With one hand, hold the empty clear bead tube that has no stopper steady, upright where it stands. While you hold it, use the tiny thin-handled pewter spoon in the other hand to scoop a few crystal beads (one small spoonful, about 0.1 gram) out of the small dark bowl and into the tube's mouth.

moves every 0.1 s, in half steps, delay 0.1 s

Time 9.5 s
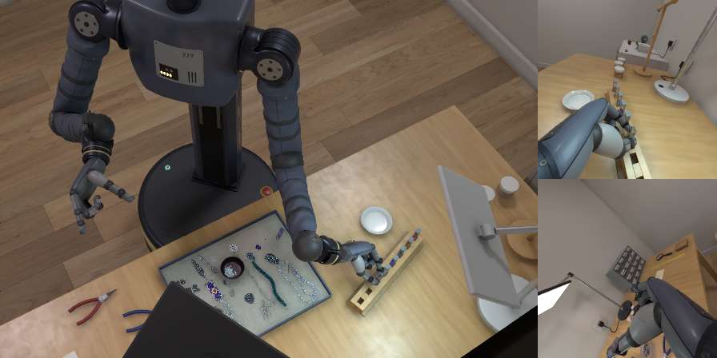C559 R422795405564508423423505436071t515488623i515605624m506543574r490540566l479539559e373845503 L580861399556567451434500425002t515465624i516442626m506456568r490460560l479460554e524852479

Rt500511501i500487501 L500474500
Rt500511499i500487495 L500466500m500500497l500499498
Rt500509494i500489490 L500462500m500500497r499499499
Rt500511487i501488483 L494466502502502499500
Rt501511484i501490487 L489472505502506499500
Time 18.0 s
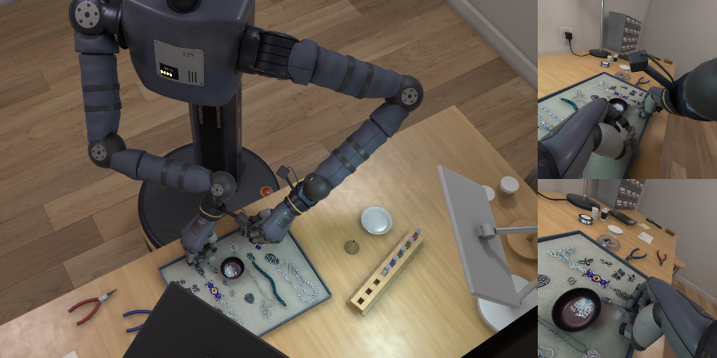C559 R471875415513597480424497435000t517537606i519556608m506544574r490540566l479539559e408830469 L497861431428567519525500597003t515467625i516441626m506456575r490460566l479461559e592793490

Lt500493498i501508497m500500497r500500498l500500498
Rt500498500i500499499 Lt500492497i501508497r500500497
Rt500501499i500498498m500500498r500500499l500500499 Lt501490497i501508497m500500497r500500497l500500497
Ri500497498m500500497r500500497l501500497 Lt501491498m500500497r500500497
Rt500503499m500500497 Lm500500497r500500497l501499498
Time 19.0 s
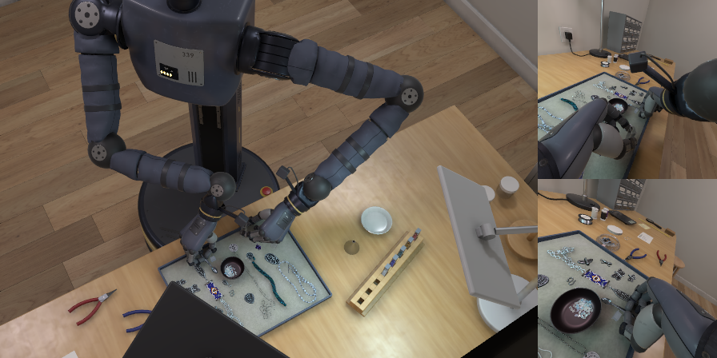C559 R470875414512597480424496435000t518537605i519552607m507544568r490540560l479540554e408830469 L497861431428567519525500597002t515467625i516442626m506456566r490459559l479459553e592793490

R496496499l500501499 Lt501486495i502514495m500500497l500499498
R498488499m499500500r499502500 Lm500499498r499499498
R500482500t501503500m500500501l500500501 Lm500499498
R501480502t501502500m500501500e497490490
R498478501m500500499e494484485
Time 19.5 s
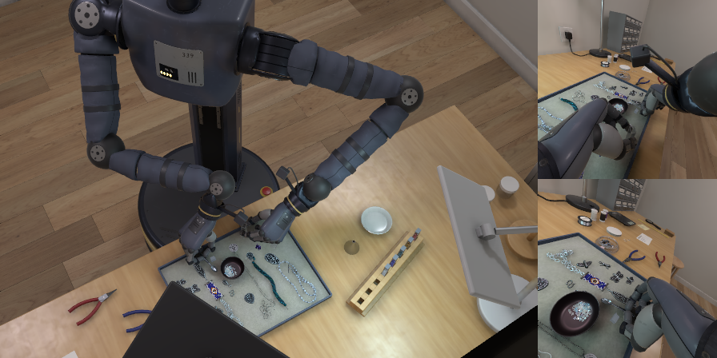C559 R470872414512597481424497435000t517538605i519553608m506544567r490542559l478541554e408828468 L497862431428567519525500597002t515466624i516442626m506455563r490458557l478458551e592793490

R498474501l500500499e495478481
R500470500r500500499e495478483
R501472498501498502500e498482486
R505476496501494502500
R507484496500484506500
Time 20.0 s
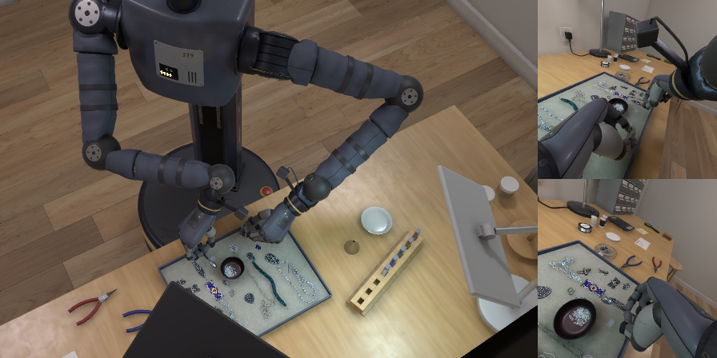C559 R470865414512597481425496434000t517538605i519553608m506544566r490542559l478541553e407824464 L497862431428567519525500597002t515466624i516442626m506455563r490458557l478458551e592793490

R509490494496474509500
R508492492497470511500
R511494493497468511500
R512496492497468511500
R512498491497470511500
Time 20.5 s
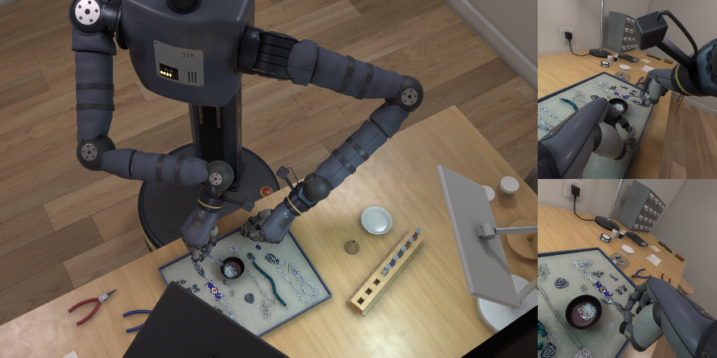C559 R473863412507598481445488417000t517538605i519553608m506544566r490542559l478541553e404820461 L497862431428567519525500597002t515466624i516442626m506455563r490458557l478458551e592793490

R512498491497470511500
R510498491497468511500e487498499
R510498491497468511500e487500499
R512498491497468511500e487498499
R512496492497468511500e490504503
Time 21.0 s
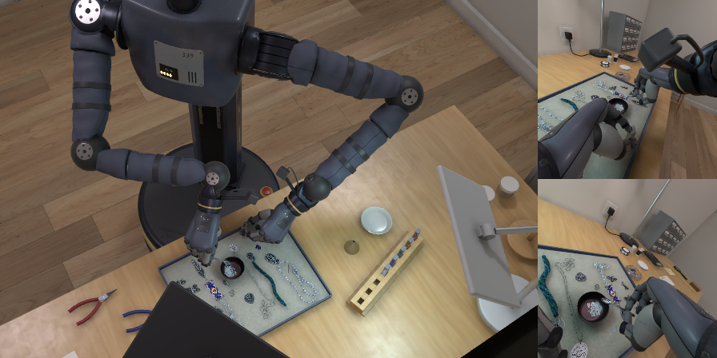C559 R476862409502598479474481405000t517538605i519553608m506544566r490542559l478541553e402818460 L497862431428567519525500597002t515466624i516442626m506455563r490458557l478458551e592793490

R512496492496468509500e488500501
R512498491496470509500e488500501
R510498491497470511500e490504503
R512498491497468511500e490500501
R512498491497468511500
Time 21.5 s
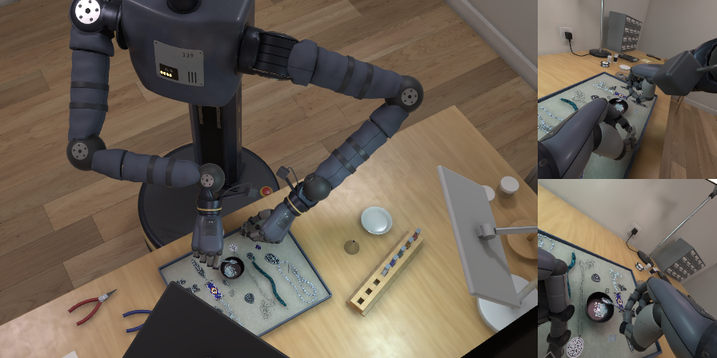C559 R479861406497597476509477403000t517538605i519553608m506544566r490542559l478541553e399818460 L497861431428567519525500597002t515466624i516442626m506455563r490458557l478458551e592793490

R512498492497468511500
R512498492497470511500e490500501
R510496491497470511500e492502502
R510498491496468509500
R512498491496470509500
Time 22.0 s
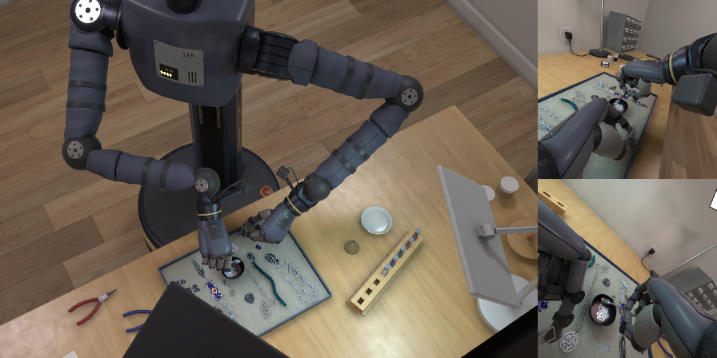C559 R482861404495596472540477412000t517538605i519553608m506544566r490542559l478541553e396816459 L497862431428567519525500597002t515466624i516442626m506455563r490458557l478458551e592793490

R511498493496474509500
R509496495498480507500e498500501
R505498496499486504500e500512506
hold
R500500500500498500500
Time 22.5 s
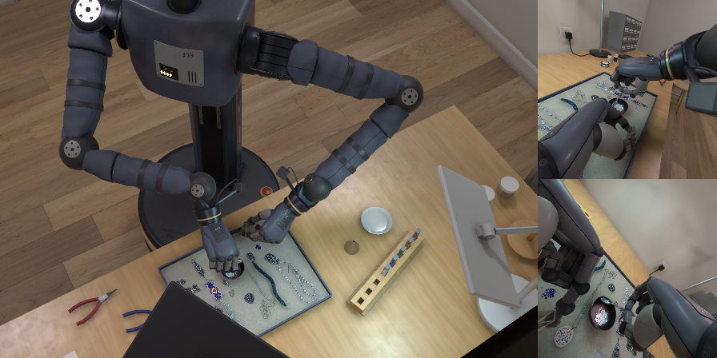C559 R484860402493595469556478420000t517538605i519553608m506544566r490542559l478541553e396815458 L497862431428567519525500597002t515466624i516442626m506455563r490458557l478458551e592793490

hold
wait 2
R505504505509498495500
R511508511518498491500
R514510515522498488500
R517512516525496487500
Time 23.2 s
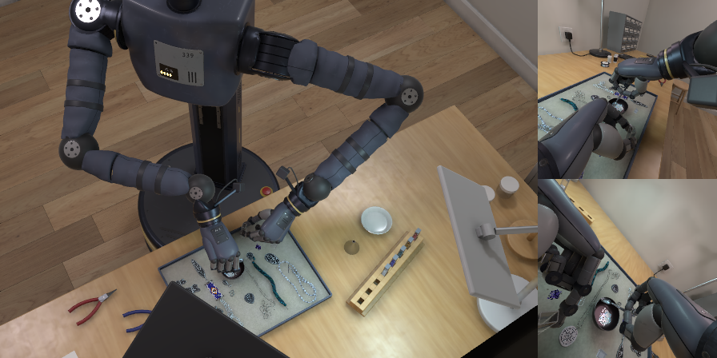C559 R486862404498598478556483419000t517538605i519553608m506544566r490542559l478541553e396816459 L497862431428567519525500597002t515466624i516442626m506455563r490458557l478458551e592793490

R517512516527498486500
R517512516527498486500
R515512517527496486500
R515512517525496485500
R512514513518498489500
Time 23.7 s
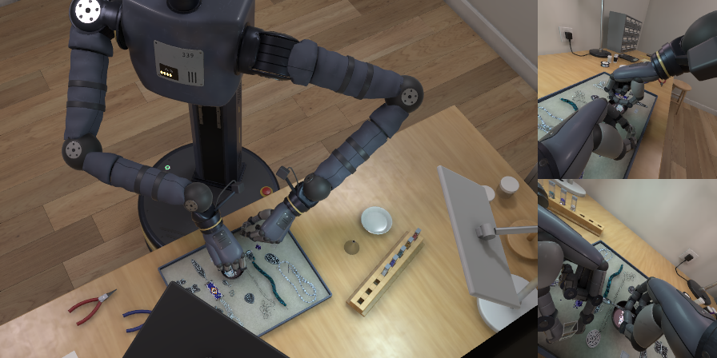C559 R491865409510599501557495418000t518538605i519553608m506544566r490542559l478541553e397817459 L497862431428567519525500597002t515466624i516442626m506455563r490458557l478458551e592793490

R508514508511500495500
R507512504505500496500
R505512503
R503512503
R503510503
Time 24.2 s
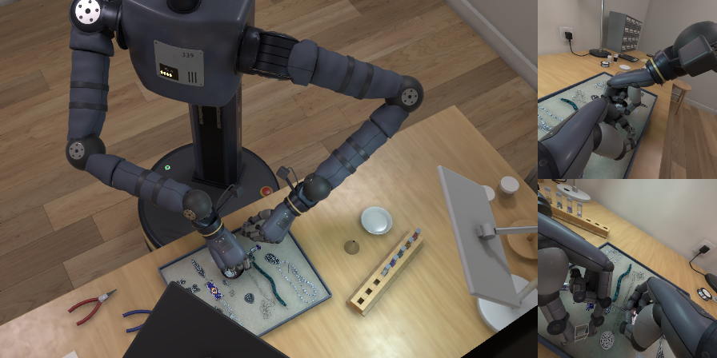C559 R494868412516598511558500418000t518538605i519553608m506544566r490542559l478541553e398819460 L497862431428567519525500597002t515466624i516442626m506455563r490458557l478458551e592793490

R503506503
R505504503
R505504503
R503506503
R503504503
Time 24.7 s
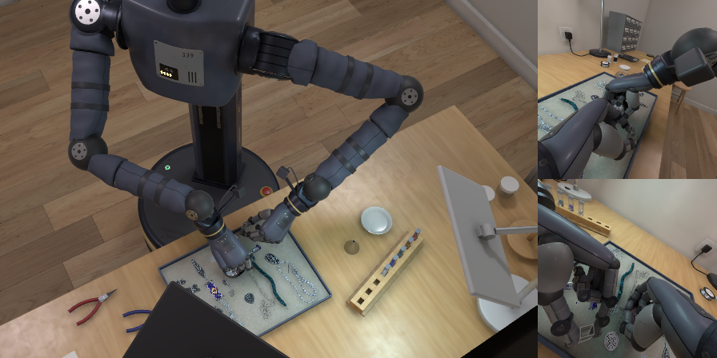C559 R495870412516598511558500418000t518538605i519553608m506544566r490542559l478541553e400820461 L497862431428567519525500597002t515466624i516442626m506455563r490458557l478458551e592793490

R502502501
R501502502
hold
hold
hold
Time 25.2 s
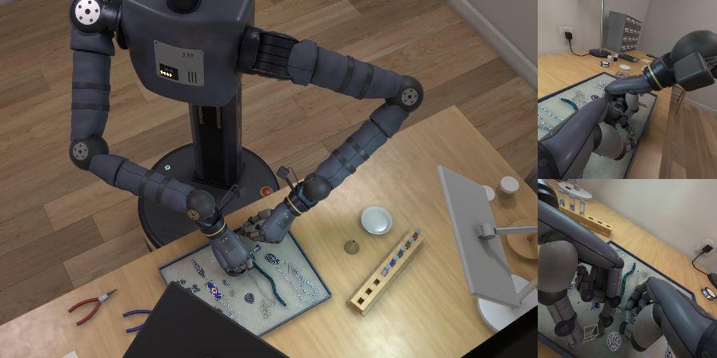C559 R495871413516598511558499418000t518538605i519553608m506544566r490542559l478541553e400820461 L497862431428567519525500597002t515466624i516442626m506455563r490458557l478458551e592793490

hold
Lt502486496r500499499
R499500498
R498498499
R498496499
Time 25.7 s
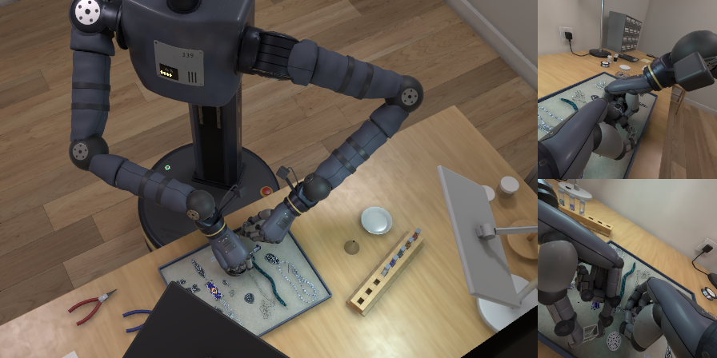C559 R495871413516598511558500418000t518538605i519553608m506544566r490542559l478541553e400820461 L497862431428567519525500597002t516466624i516442626m506455563r490457556l478458551e592793490

R497496497
R497496497e496490495
R495496497
R495494497
R495492497
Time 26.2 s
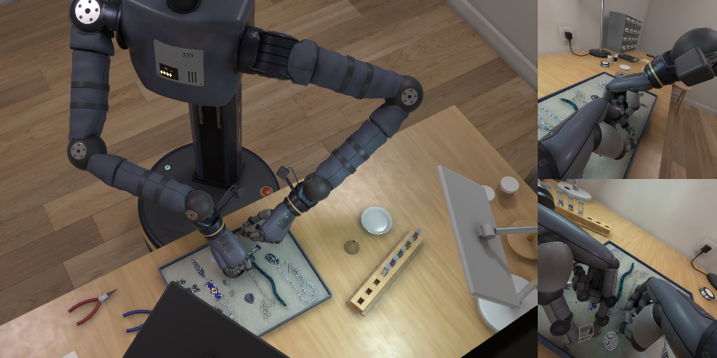C559 R494870412516598511558500418000t518538605i519553608m506544566r490542559l478541553e399819460 L497862431428567519525500597002t516466624i516442626m506455563r490457556l478458551e592793490

R495488497
R493484496e492488492
R490482492499500502500e490478486
R487482489493500506500
R485486490486500510500
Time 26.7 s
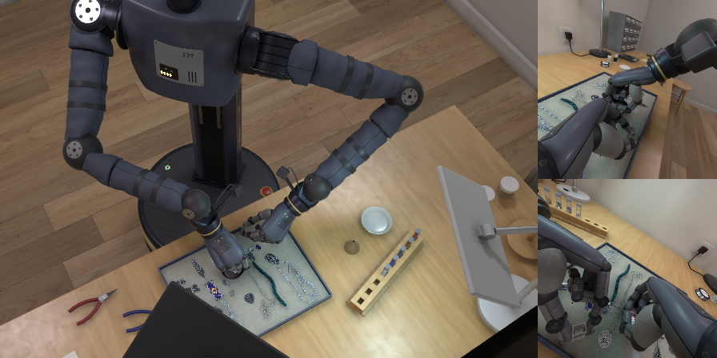C559 R493866411515598510558499418000t518538605i519553608m506544566r490542559l478541553e397816459 L497862431428567519525500597002t516466624i516442626m506455563r490457556l478458551e592793490

R482490488479500514500
R482490486477500515500
R481490484475500515500
R481492484475502515500
R482492486475502515500t499501500
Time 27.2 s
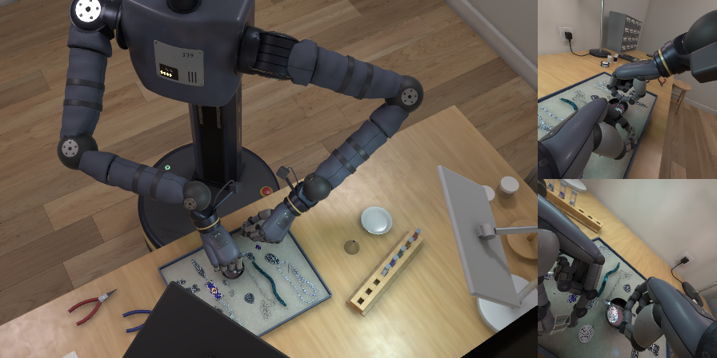C559 R487863406503600491558491419000t518538605i519553608m506544566r490542559l478541553e395813457 L497862431428567519525500597002t516466624i516442626m506455563r490457556l478458551e592793490

R482492486476500517500
R481492484476500517500
R484492486477500515500
R487496491482500511500e500512506
R492498494489500507500e501518510
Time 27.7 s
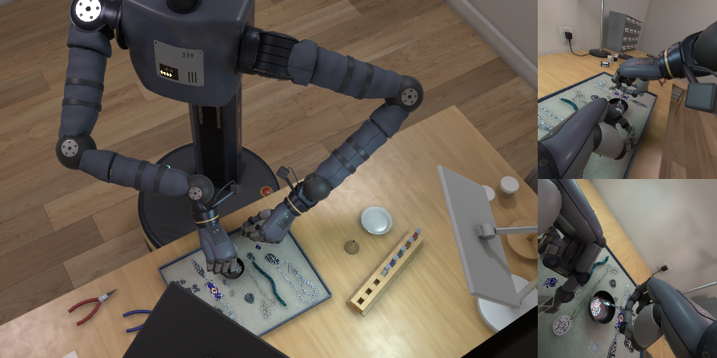C559 R482861401489594469560481422000t517538605i519553608m506544566r490542559l478541553e395812457 L497862431428567519525500597002t516466624i516442626m506455563r490457556l478458551e592793490

R495498497495500504500
hold
hold
hold
hold
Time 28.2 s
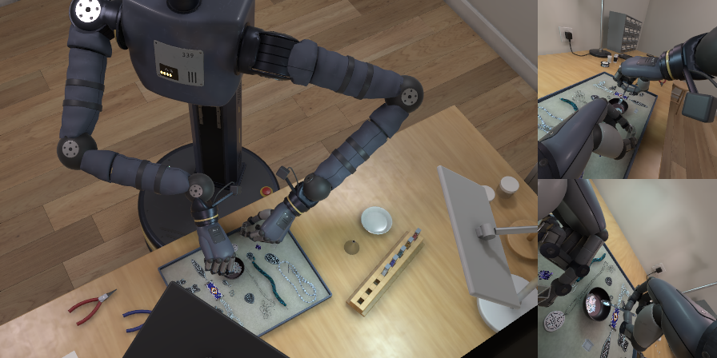C559 R480860400485592464560479423000t517538605i519553608m506544566r490542559l478541553e395814458 L497862431428567519525500597002t516466624i516442626m506455563r490457556l478458551e592793490

R499504498493504504500
R498506499488506509500e517520510
R496508499485508514500e521530517
R496510499483508515500e523526515
R498512501486506510500i501497498e518520512
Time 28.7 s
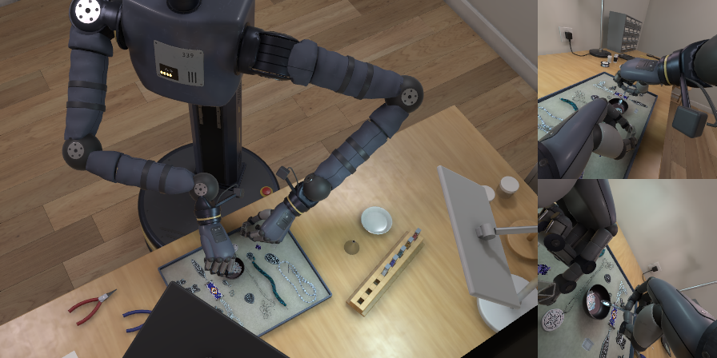C559 R479861400478588458559477422000t517538605i519553608m506544566r490542559l478541553e398818460 L497862431428567519525500597002t516466624i516442626m506455563r490457556l478458551e592793490

R500512500491504506500e511518511
R501512502
R501512502499500498500
R502510501504500493500
R502510501509500487500
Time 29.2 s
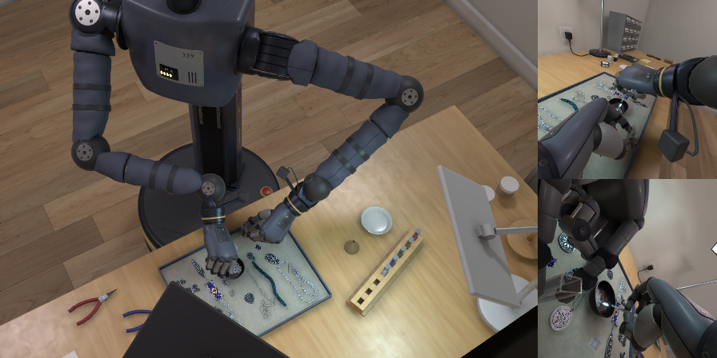C559 R479865400472584453557475422000t517538605i520553608m506544566r490542559l478541553e400822463 L497862431428567519525500597002t516466624i516442626m506455563r490457556l478458551e592793490

R503508503512500484500
R504508505512500482500
R505508505510500485500
R507506504508500490500
R507504504506500490500
